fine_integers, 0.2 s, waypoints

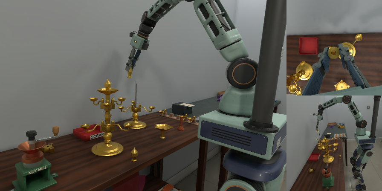R 648 -27 360, 39 10 -91, 23 -97 0, 25. Base. Camera -216 786 413, 67 -72 -18, -73 -68 3
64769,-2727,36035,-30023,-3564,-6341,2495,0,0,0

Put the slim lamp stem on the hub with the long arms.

64214,-6640,37066,-29970,-3822,-6335,0,5,4,1
